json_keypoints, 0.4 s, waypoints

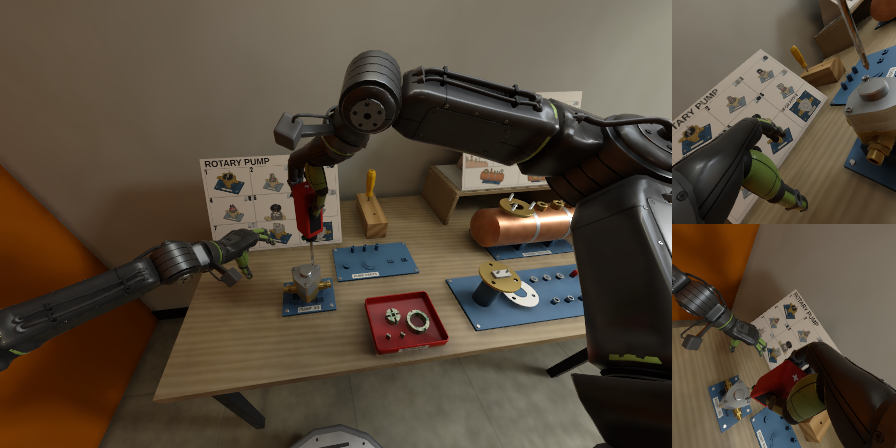R 462 -10 310, -1 3 -100, 82 58 1, 35, tips 23 23 124, 20 73 126, 4 73 126, -13 65 122, -28 85 110. L 542 140 87, 28 -18 -94, -79 51 -34, 92, tips 15 7 124, 23 -100 126, 6 -100 125, -10 -40 66, -21 -39 60. Base. Head -8 40. Camera 108 -11 556, 75 -11 -65, -14 -99 0
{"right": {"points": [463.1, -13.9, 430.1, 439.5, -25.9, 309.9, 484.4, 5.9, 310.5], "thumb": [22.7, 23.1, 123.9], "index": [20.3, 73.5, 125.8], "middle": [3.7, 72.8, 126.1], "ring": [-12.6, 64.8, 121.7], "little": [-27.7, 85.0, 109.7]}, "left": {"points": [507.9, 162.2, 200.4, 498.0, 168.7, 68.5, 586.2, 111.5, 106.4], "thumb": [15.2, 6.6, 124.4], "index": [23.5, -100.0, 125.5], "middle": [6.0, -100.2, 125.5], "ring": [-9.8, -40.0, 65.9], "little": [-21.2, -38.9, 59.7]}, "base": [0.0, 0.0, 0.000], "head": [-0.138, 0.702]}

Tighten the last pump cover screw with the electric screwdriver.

{"right": {"points": [473.5, -20.8, 426.8, 455.7, -27.7, 306.7, 490.3, -8.2, 307.0], "thumb": [21.5, 59.1, 109.9], "index": [19.2, 49.0, 118.6], "middle": [4.7, 58.8, 121.5], "ring": [-12.6, 64.6, 121.6]}, "left": {"points": [506.9, 162.3, 201.0, 497.1, 168.7, 69.2, 585.3, 111.6, 107.2], "thumb": [15.2, 6.6, 124.5], "middle": [6.0, -100.4, 125.5], "ring": [-9.9, -40.0, 65.7], "little": [-21.0, -38.8, 59.7]}, "base": [0.1, -0.1, 0.000]}
